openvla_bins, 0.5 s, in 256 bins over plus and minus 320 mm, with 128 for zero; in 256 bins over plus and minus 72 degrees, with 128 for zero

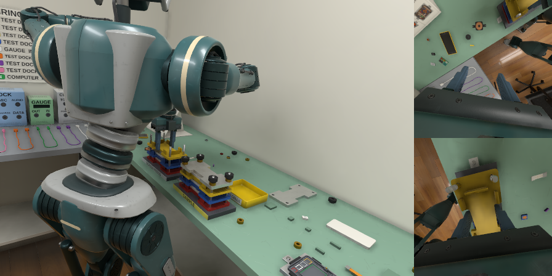R -169 32 1065, -12 95 29, 79 -9 61, 52. L -365 -243 1139, -11 95 30, -14 28 -95, 65. Base. Camera 1269, 11 -95 -29

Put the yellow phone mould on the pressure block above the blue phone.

128 132 129 128 128 128 97 128 128 128 128 128 128 150 128 128 128
